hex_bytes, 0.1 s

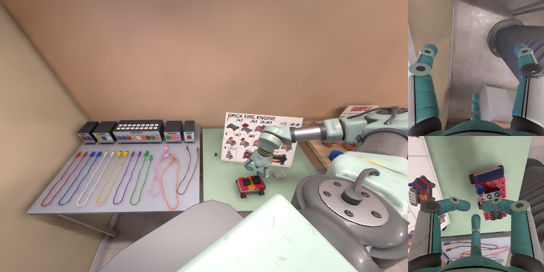R 257 604 359, 1 100 0, -61 1 -79, 23, tips 0 -20 133, 16 10 133, -16 9 133. L -477 294 -79, 0 100 0, 70 0 72, 142, tips 0 82 147, 71 -41 147, -71 -41 147. Base. Head -31 45. Camera 723, 0 71 71, 100 0 0

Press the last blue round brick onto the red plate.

6B98367F481F82D837D2F800800800800800800800800800800800800800800800000800800800800800800800800800800800800800800
